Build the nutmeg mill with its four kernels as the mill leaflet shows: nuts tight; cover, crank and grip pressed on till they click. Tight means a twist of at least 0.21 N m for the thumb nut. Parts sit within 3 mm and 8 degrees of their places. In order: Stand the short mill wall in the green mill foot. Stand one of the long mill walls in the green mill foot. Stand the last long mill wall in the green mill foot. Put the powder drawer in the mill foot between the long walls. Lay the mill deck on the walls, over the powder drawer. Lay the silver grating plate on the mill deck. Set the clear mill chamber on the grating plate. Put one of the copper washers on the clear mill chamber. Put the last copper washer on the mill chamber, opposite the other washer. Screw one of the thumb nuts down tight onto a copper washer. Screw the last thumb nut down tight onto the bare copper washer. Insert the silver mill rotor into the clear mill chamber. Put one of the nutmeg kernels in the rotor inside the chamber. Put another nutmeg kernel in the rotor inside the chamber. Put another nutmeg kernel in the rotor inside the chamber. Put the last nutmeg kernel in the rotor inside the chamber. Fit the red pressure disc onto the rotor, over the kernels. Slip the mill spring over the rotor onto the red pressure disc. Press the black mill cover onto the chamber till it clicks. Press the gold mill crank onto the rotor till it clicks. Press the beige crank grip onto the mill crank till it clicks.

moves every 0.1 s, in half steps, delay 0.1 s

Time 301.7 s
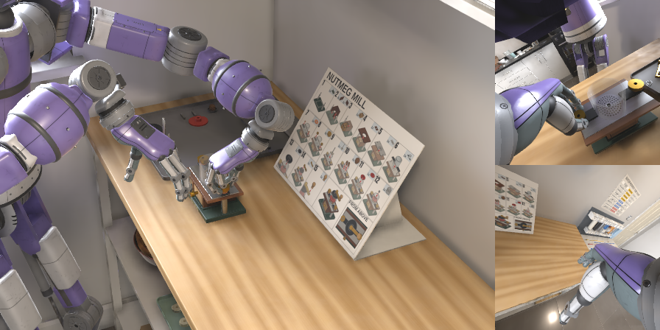C533 R461705552500600500593500464096t515488623i521606624m504606625r487607622e387681511 L489762633494599515593501537017t522469624i524436625m505438625r490458556e465696679

Lt501500500i500499500m500499500
Lt500501500i500499500r500501500
Lt499501500i500498500m500498500
Lt499502500i500498500m500498500
Lt498506500i500495500m500495500r500500501
Lt495506500i500496500m501495500r500501505
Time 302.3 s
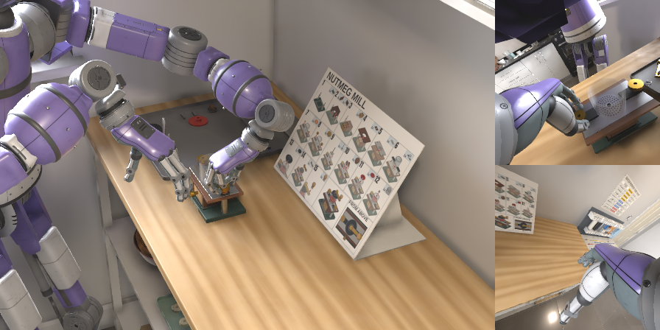C533 R461705552500600500593500464096t515488623i521606624m504606625r487607622e387681511 L489761633494599515593500536025t522473624i524432625m505434625r490459557e466696679

Lt494504500i499499500r500501505
Lt495501500m501499500r500501506
Lr500500505
hold
Lr500500502
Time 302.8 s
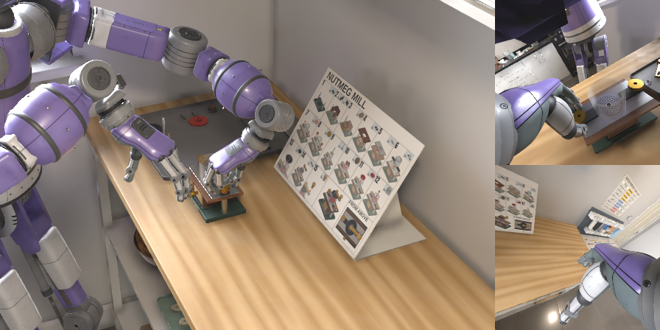C533 R461705552500600500593500464096t515488623i521606624m504606625r487607622e387681511 L489761633494599515593500536031t516477624i523430625m506430625r490460565e466696679

hold
hold
L499500502500472498500
L499500504500442498500t499497500i500503500m500503500
L499500506500430500500t499492500i500505500m500505500e486500571
L500500502500436500500t500495500i500505500m500505500
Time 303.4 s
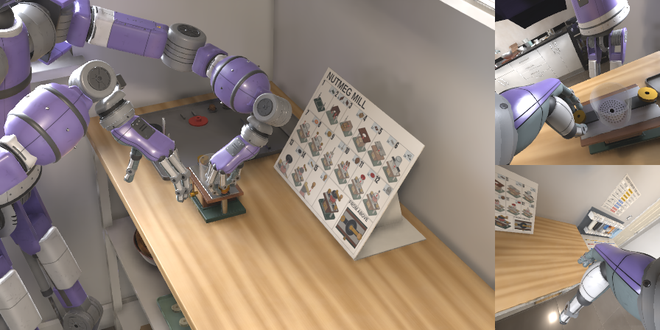C533 R461705552500600500593500464096t515488623i521606624m504606625r487607622e387681511 L489761634490599513576499565025t515474624i523433625m506433625r490460566e464696689

L500500500498458500500t500495500i500505500m500505500
L500500500499484502500t500499500i500501500m500502500
Lt501488497i499504499m500505498r500500499
L502502500500506500500t503478492i499509497m500510495r500500497
L500502500500532498500t504472489i498513496m499514494
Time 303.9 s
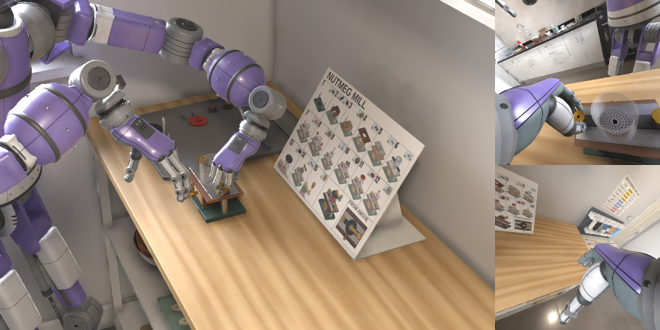C533 R461705552500600500593500464096t515488623i521606624m504606625r487607622e386681511 L489761634487599510563500577020t515471624i523436625m506434626r490460565e462696694

L499500496500558500500m499514494r500500497
L499500494500568500500t502474490i498513496m499515494r500500497
L499500496500568500500i498514495
L500498498502558500500t496473489m500511495r500500497
L500498498502550500500e508488455
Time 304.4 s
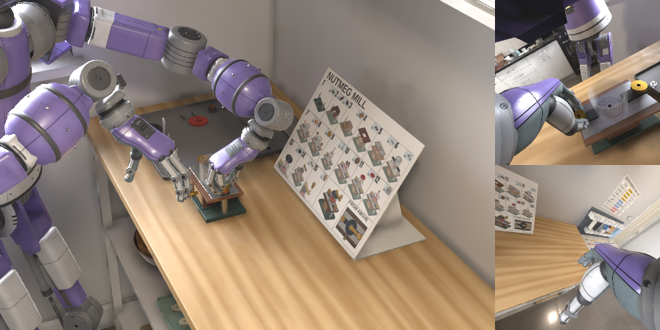C533 R461705552500600500593500464096t515488623i521606624m504606625r487607622e387681511 L489762633495599515595500532016t523469624i523436625m505439624r490460560e465696678

L500498500500538500500t491474489m501509496r500499497
L500498500500528500500
L500498500502516500500t488474490r500499498
hold
Lt487474489i499515495m500508497r500499499
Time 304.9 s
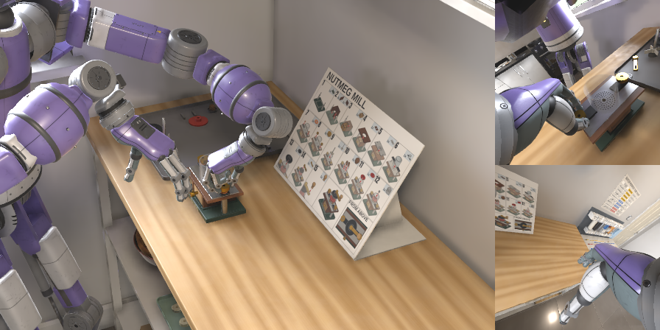C533 R461705552500600500593500464096t515488623i521606624m504606625r487607622e387681511 L489762633498599516599500511016t524468624i523436625m506439624r490459556e466695673

Lt486475489r500498499
Lt494481494i499511497m500506498r500499500
Lt496494498i499504499m500503499r500501500
Lt501501500i499499500m500500499
Lt501501500i499499500m500499500
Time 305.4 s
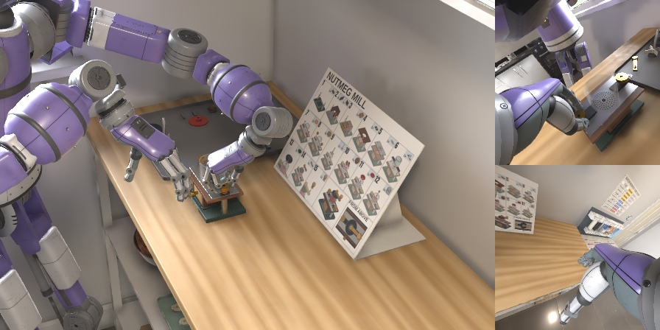C533 R461705552500600500593500464096t515488623i521606624m504606625r487607622e387681511 L489762633498599516599500511019t524470624i523435626m505437624r490458556e466695673

L500500500t500502500i500498500m501499500
Lt499502500i500498500m500498500
Lt498506500i500495500m500495500r500500502
Lt495505500i500497500m501493500r500501505
Lt494503500i501499500m501496501r500502506
Lt494501500r500501506
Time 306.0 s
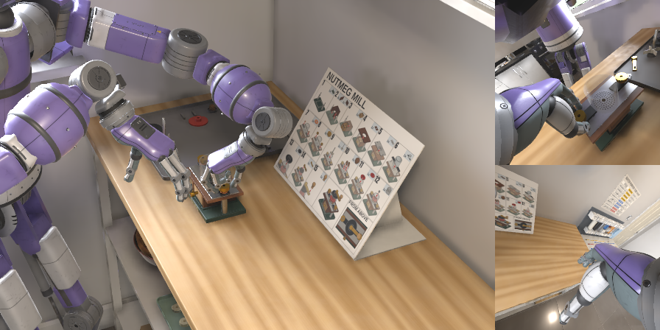C533 R461705552500600500593500464096t515488623i521606624m504606625r487607622e387681511 L489762633498599516599500510031t520476624i523430626m506430625r490460561e466695673

Lr500500505
Lt498500500
Lt499500500
Lt499500500r500500501
hold
L500500500500494500500
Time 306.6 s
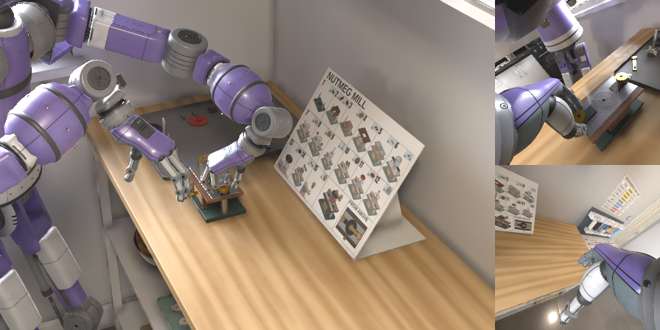C533 R461705552500600500593500464096t515488623i521606624m504606625r487607622e387681511 L489762633498599516599500510031t515476624i524430626m506430625r490460566e466695673

L500500502500462500500
L501500504500426500500
L501500506500410500500e488506585
L501500504498408499500t500497500i500504500m500503500
L500500502498408499500t500495500i500506500m500505500
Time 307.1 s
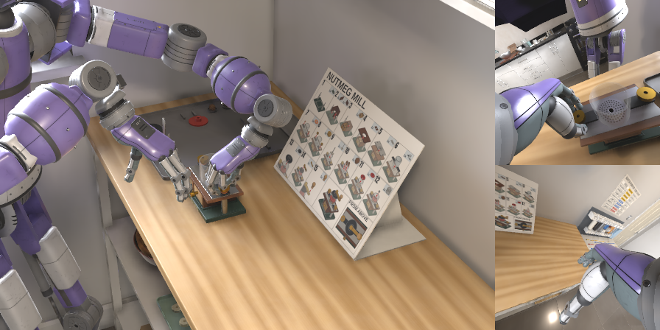C533 R461705552500600500593500464096t515488623i521606624m504606625r487607622e387681511 L489762634491599514580499560031t515476624i524430626m506430625r490460566e465696684

L500498502498412500500i500507500m500505500e471498592
L500498502498446500500t500496500i500506500m500505500
L500500500498478500500t500499499i500502499m500501499
L502500500t501489497i499506497m500506497r500500499
L502500500500506500500t502479493i498511496m499510495r500500497
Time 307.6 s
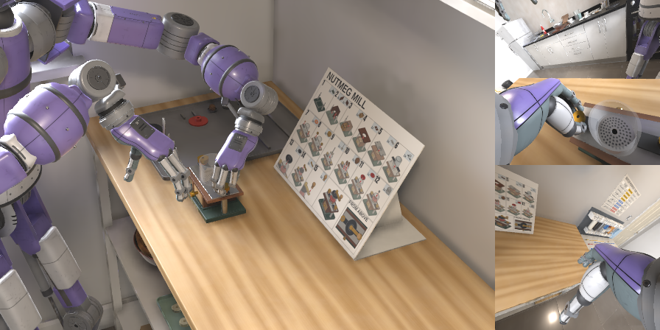C533 R461705552500600500593500464096t515488623i521606624m504606625r487607622e387681511 L489762634485599507540500591021t515472624i524437625m506435625r490460566e459696702

L502500500500532500500t502476492i498512496m499511495
L501500498500558500500t502476491i498513495m499512495r500500497
L501498496500568500500t500475491i497515495m500512495r500500497
L501498496500566500500m500511496
L500498498500558500500t494475490m501509497r500500497
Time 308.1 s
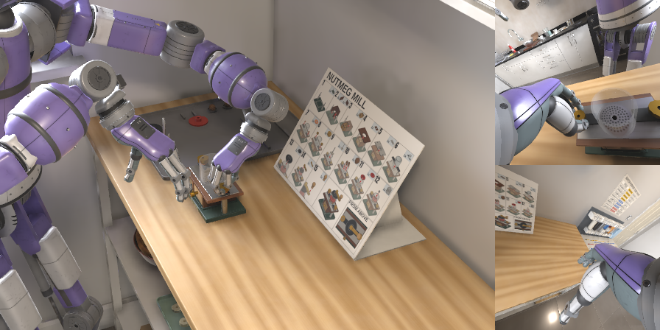C533 R461705552500600500593500464096t515488623i521606624m504606625r487607622e387681511 L489762633490599512578500563018t522470624i523435626m505439624r490460561e464697688

L500498498502550500500e512488448
L498500500502538500500t494475490i498518494m501507497r500499497
L499500502502528500500
L499498502500516500500t492475490m500506497r500499498
hold
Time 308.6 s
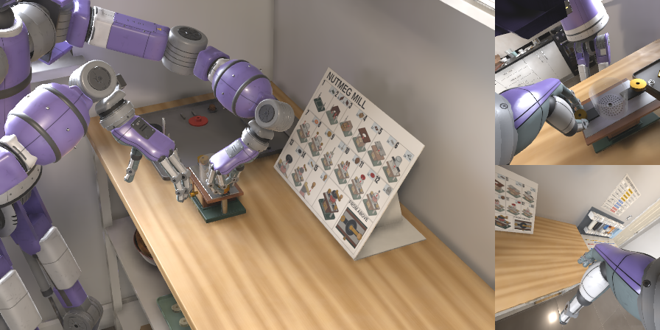C533 R461705552500600500593500464096t515488623i521606624m504606625r487607622e387681511 L489762633494599514593500536017t521469624i523435626m505440624r490459557e466696679

Lt491476490m501505498r500499499
hold
Lt493482494i499514496m501504499
Lt497494498i500505499m500501499
Lt500501500i499500500m499500500r500501500
Lt500501500i499499500m500499500
Lt499502500i499498500m500498500
Lt499502500i500498500m500497500
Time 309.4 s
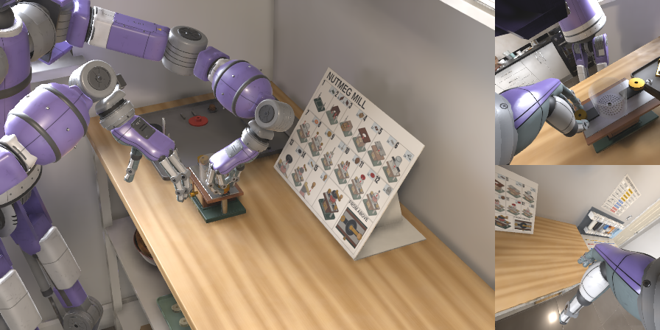C533 R461705552500600500593500464096t515488623i521606624m504606625r487607622e386681511 L489761633494599514593500536020t522471624i524433626m504439624r490458556e466696679

Lt498504500i500496499m501494500r500500502
Lt496504500i500497499m501492501r500501505
Lt496503500m502493501r500500506
Lt496501500i500501500m501497501r500501506
Li500501500r500500505
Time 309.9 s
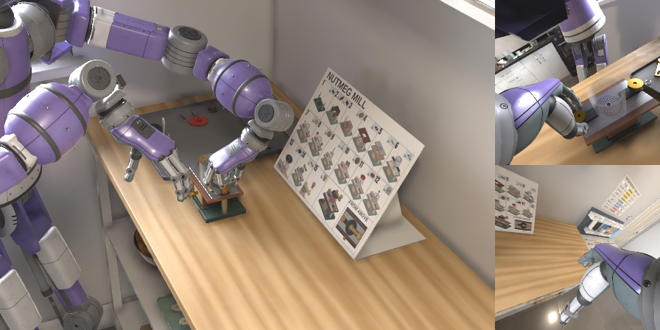C533 R461705552500600500593500464096t515488623i521606624m504606625r487607622e387681511 L489761633494599515593500536031t517476624i523429625m506430625r490459562e465695679

hold
hold
L499500502500470500500
L499500504500442500500t499498500i500502500m500502500
L499500506500430500500t499493500i500505500m500508500
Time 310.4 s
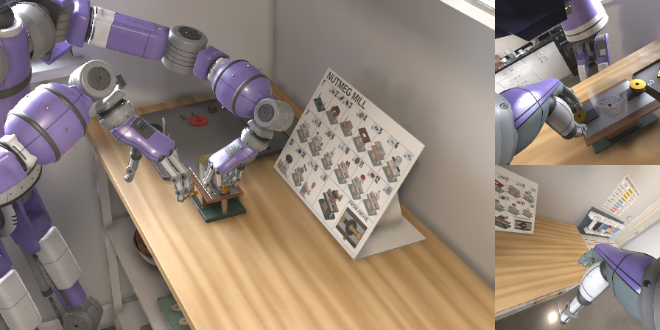C533 R461705552500600500593500464096t515488623i521606624m504606625r487607622e387681511 L489761633493599514587500549031t516476624i523430625m506430625r490459566e464696685

L501500504500434500500t500491500m500505500e483500566
L500500500500460500500t500497500i500505500m500505500
L500500500498484500500t501501500i500501500m500501499
Lt502490497i499505498m500506497r500500499
L500500500500504500500t503478493i499509497m500509496r500500497
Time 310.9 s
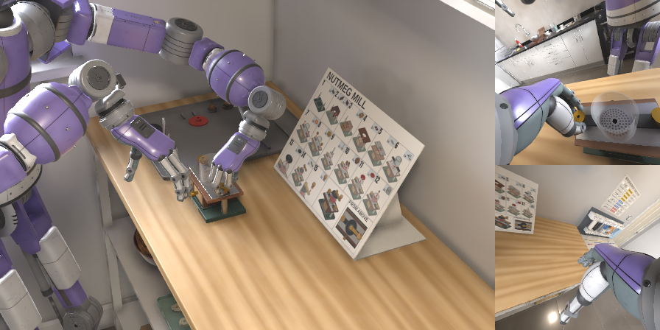C533 R461705552500600500593500464096t515488623i521606624m504606625r487607622e386681511 L489761634488599510563500578023t514473624i524435626m506435625r490459566e462696694

L500500498500532500500t504471489i498513496m500513495
L500500498500560500500t504473490r500500497
L499500496500570500500i498513496r500500497
L498500499502566500500t500474490
L498500500502558500500t496474489i498514495m500509496r500500497
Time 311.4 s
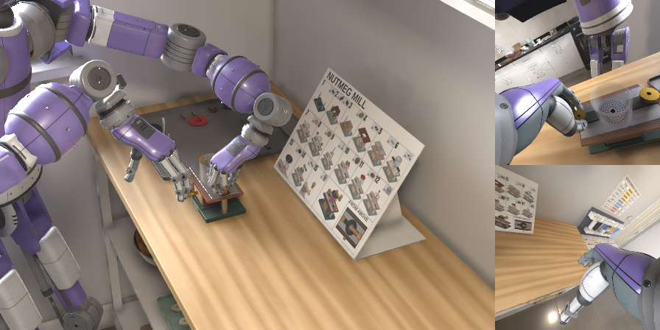C533 R461705552500600500593500464096t515488623i521606624m504606625r487607622e386681511 L489762633493599513589500546018t521470624i524435625m506438624r490459561e465696680

L498498500502550500500e508490457
L499498502502540500500t491475490m500508497r500499497
L500498500500528500500
L500498498500516500500t489475490r500499498
hold
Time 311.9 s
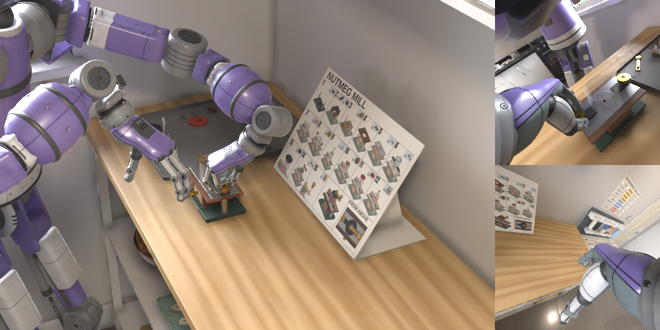C533 R461705552500600500593500464096t515488623i521606624m504606625r487607622e386681511 L489762633498599515599500513016t523468623i523436625m505438624r490458557e466695674

Lt488476490r500499499
Lt487476490
Lt495482494i499510497m501507498
Lt496494498i500503499m500502499
Lt500501500i500499500m500499500r500501500
Lt499501500i500499500
Lt499501500i500499500m500498500
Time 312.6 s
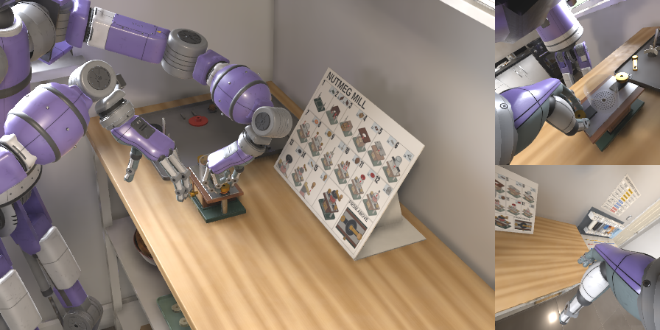C533 R461705552500600500593500464096t515488623i521606624m504606625r487607622e386681511 L489761633498599516599500511020t525470624i523434625m505437624r490458556e466695673

Lt498502500i500498500m500498500
Lt498503500i500496500m500496500
Lt499503500i500497500
Li499500500m500498500
Lt498502500i500501500m500499500r500501503
Lt495502500m501499500r500501505
